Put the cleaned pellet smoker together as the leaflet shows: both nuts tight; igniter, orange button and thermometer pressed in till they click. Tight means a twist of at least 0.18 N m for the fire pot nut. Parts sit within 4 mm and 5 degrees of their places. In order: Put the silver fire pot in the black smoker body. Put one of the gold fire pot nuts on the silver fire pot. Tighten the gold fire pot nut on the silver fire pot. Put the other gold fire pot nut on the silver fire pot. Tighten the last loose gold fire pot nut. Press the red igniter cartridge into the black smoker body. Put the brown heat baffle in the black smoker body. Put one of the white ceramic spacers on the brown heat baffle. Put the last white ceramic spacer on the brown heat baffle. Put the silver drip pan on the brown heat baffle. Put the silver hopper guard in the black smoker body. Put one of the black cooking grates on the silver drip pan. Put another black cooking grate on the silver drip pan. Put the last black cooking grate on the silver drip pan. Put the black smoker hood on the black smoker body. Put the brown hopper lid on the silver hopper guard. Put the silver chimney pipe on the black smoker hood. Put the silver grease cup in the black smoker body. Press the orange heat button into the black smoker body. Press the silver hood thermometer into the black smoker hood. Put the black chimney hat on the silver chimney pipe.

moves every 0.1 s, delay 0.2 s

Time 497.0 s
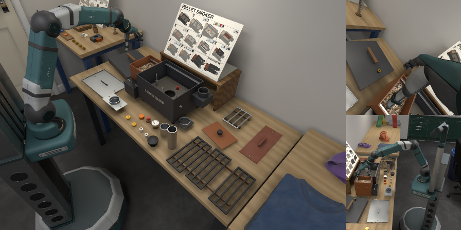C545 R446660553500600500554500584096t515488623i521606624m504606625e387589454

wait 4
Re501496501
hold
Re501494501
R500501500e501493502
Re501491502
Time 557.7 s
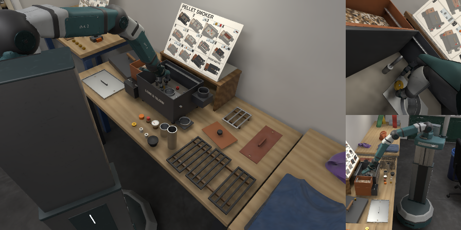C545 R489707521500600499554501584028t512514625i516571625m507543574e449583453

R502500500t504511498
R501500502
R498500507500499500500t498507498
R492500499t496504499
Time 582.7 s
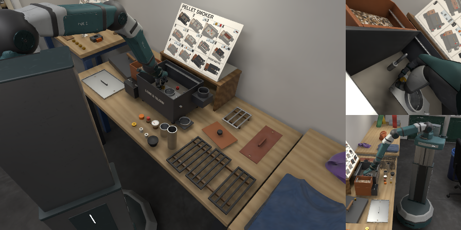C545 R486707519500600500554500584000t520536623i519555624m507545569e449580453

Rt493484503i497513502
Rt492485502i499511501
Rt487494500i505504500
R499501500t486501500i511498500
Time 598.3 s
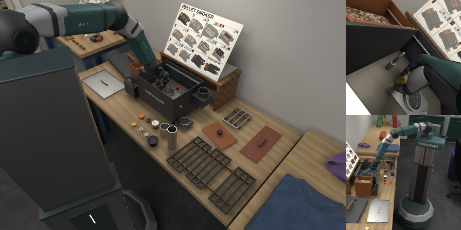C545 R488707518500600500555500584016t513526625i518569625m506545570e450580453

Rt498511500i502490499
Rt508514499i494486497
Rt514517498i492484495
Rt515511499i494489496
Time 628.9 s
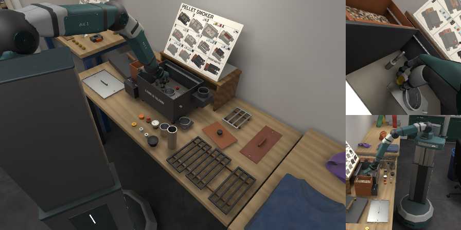C545 R488707517500600500555500583001t500535625i528558625m507544572e450580453

Rt515511497i494489495
Rt515513496i494489494
Ri495488494
Rt515515495i495488494
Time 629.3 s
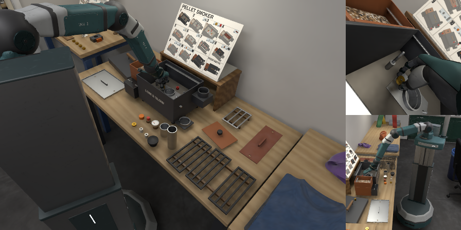C545 R488707518500600500555500584004t503533625i525559625m507544572e450580453

Rt515516495i495487495
hold
hold
Rt509497500i497504500
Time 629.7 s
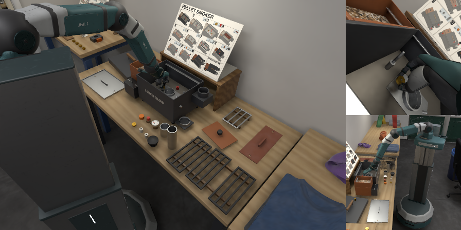C545 R488707518500600500555500584007t506531624i519562625m507544572e450580453

Rt509494500i498507500
Rt506495500i500507500
Rt498499500i506503500
Rt489503500i511498500
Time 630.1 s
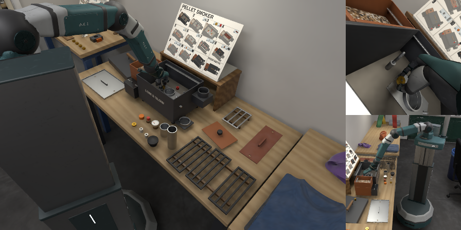C545 R488707518500600500555500584014t512527624i516566625m507544572e450580453

Rt486507500i514494500
Rt489508500i509492500
Rt499510500i502490499
Rt508514499i494486497
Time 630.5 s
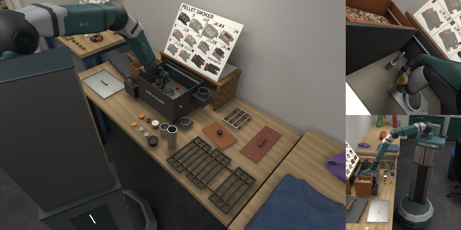C545 R488707518500600500555500583012t504528624i526566625m507544572e450580453

Rt513517498i492484495
Rt515512499i494489496
Ri495490496
Rt515512498i495490496
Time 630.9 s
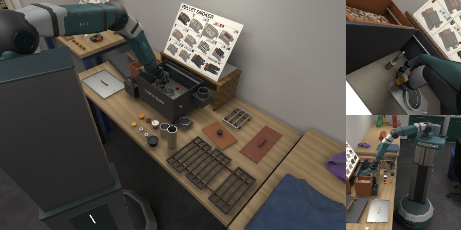C545 R488707517500600500555500583001t501534625i527557625m507544572e450580453

Rt515513497i494490495
Rt515514496i494489495
Rt515515495i494488494
Rt515516495i495487495
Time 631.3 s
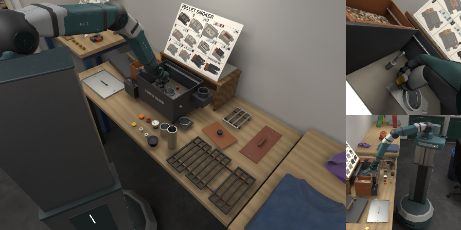C545 R488707518500600500555500584005t504532625i523560625m507544572e450580453

hold
Rt514517495
Rt509498500i497503500
Rt509495500i497506500
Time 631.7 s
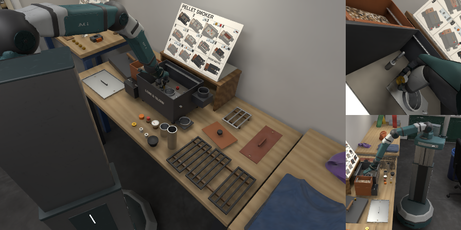C545 R488707518500600500555500584007t506531624i518562625m507544572e450580453

Rt508495500i498507500
Rt500498500i503504500
Rt492501500i510500500
Rt486505500i513496500
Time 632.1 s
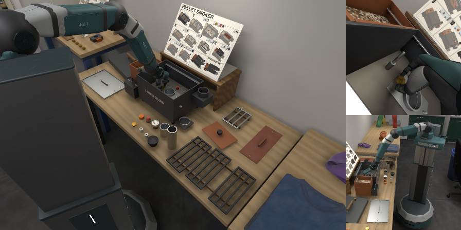C545 R488707518500600500555500584015t513526624i516568625m507544572e450580453

Rt486508500i512493500
Rt494509500i505491499
Rt505513500i497488498
Rt512517498i492484495
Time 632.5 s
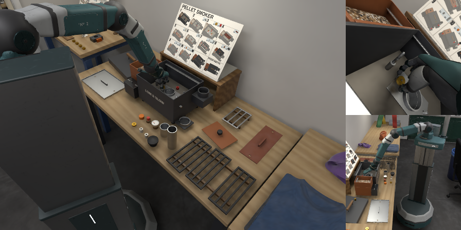C545 R488707518500600500555500583008t499531625i530563625m507544572e450580453

Rt516512499i493488496
Ri494490496
Rt515511498
Rt515512497i495489495
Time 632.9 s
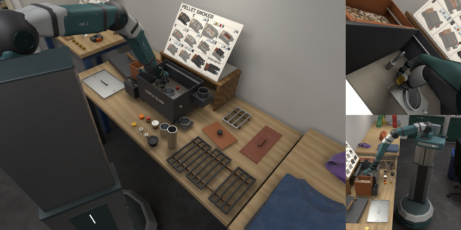C545 R488707517500600500555500584002t501534625i527558625m507544572e450580453

Rt515514496i495489495
Ri494488495
Rt515515495
Rt515516495i496487495
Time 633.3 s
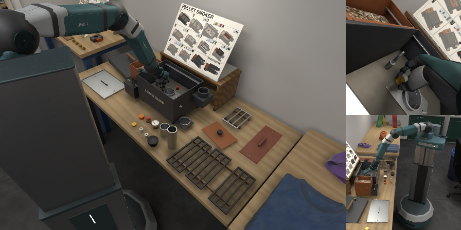C545 R488707517500600500555500584005t505532625i523560625m507544572e450580453

Ri497486495
Rt509499500i496503500
Rt508497500i497505500
Rt508495500i499507500
